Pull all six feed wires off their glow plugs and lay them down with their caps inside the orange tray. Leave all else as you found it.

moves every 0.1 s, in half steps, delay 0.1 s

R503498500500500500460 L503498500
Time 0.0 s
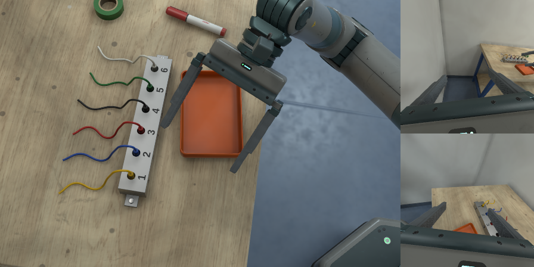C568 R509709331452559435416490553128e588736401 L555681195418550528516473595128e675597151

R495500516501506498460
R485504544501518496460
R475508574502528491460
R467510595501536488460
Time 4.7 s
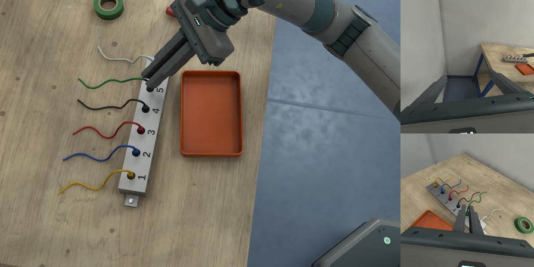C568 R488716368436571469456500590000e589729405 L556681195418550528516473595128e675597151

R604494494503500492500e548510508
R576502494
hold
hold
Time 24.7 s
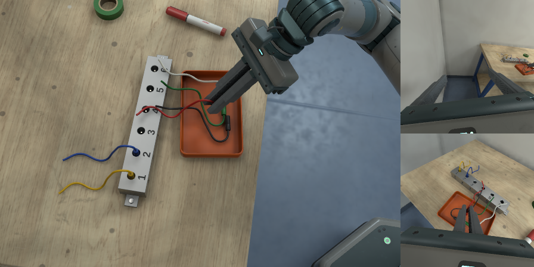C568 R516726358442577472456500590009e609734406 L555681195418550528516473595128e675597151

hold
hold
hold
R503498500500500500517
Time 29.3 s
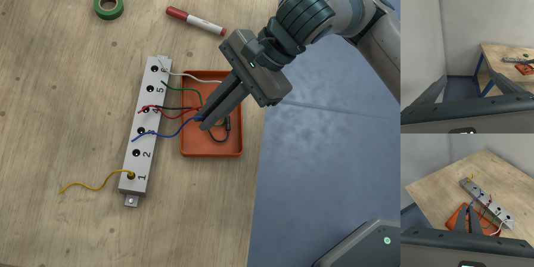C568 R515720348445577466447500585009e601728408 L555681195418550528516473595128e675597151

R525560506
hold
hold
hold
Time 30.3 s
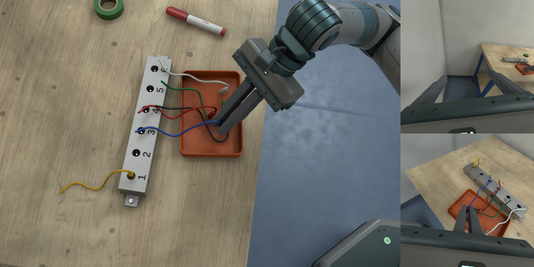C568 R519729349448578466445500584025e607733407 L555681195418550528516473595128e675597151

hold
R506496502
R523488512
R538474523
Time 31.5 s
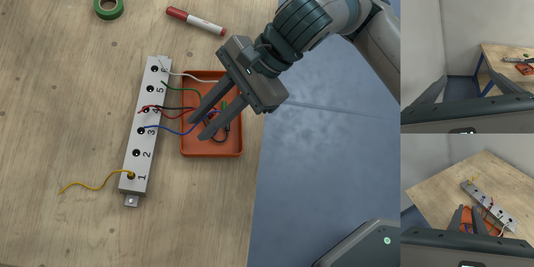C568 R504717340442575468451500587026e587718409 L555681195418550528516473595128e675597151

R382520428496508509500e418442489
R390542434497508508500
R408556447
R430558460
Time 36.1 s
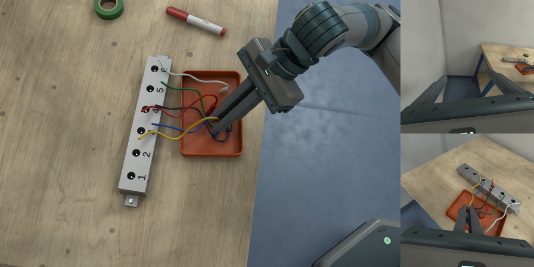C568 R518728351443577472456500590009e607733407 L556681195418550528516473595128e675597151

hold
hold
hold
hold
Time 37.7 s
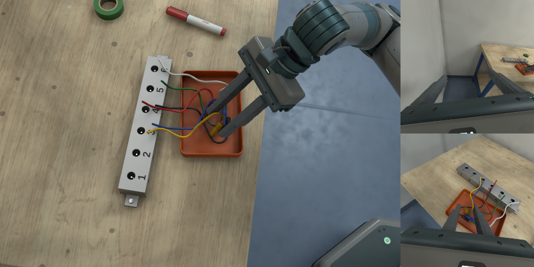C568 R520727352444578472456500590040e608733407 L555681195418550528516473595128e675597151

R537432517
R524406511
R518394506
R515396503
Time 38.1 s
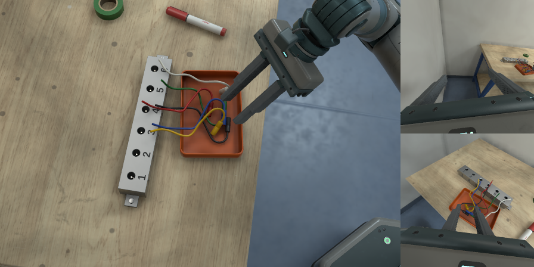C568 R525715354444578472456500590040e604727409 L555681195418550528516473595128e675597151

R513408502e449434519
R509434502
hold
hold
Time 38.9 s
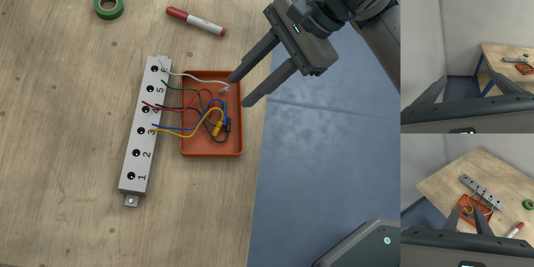C568 R526703355444578472456500590040e597718412 L555681195418550528516473595128e675597151

hold
hold
hold
hold
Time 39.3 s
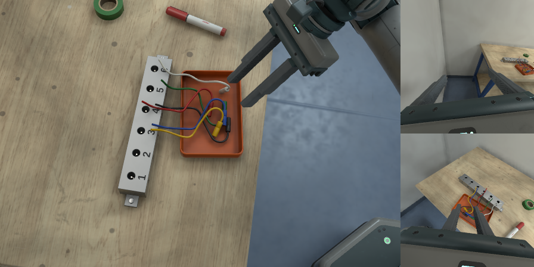C568 R526703355444578472456500590040e597718412 L555681195418550528516473595128e675597151

hold
hold
hold
hold
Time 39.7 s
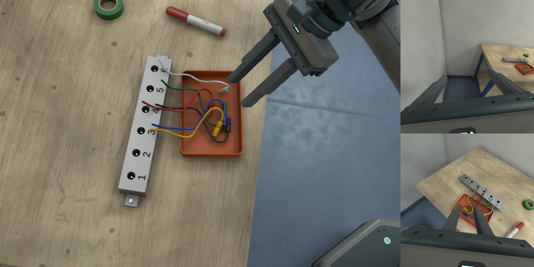C568 R526703355444578472456500590040e597718412 L555681195418550528516473595128e675597151

hold
hold
hold
hold
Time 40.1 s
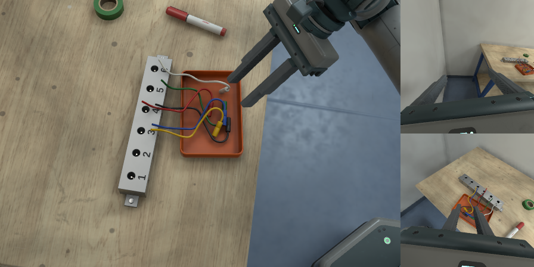C568 R526703355444578472456500590040e597718412 L555681195418550528516473595128e675597151

done
